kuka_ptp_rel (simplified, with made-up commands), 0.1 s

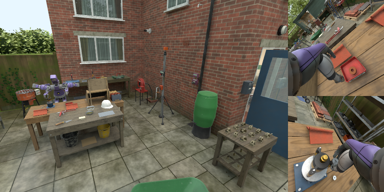R joints 156 41 -114 122 78 -96 121, 493 -176 974, 0 0 -100, 70 -71 0, 25, tips 15 26 125, 23 67 125, 6 67 125, -10 40 61. L joints 138 66 -87 127 69 -85 60, 495 231 1003, 3 9 -100, -100 -1 -3, 49, tips 15 -3 124, 15 -90 125, 6 -44 74, -10 -40 66. Torso joints 335. Base. Camera 4045 544 2097, -85 40 -34, 42 91 1

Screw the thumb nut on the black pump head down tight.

R: PTP_REL {A1 -0.90, A2 4.54, A3 1.02, A4 1.83, A5 -2.75, A6 6.06, A7 -12.25}
R: GRIP(15.7)
R: SET_index({index_x 0.7, index_y -1.4, index_z -0.7})
R: SET_middle({middle_x 0.0, middle_y -1.2, middle_z -0.7})
L: PTP_REL {A1 -0.03, A2 0.05, A3 -0.01, A4 -0.03, A5 -0.01, A6 0.06, A7 -0.06}
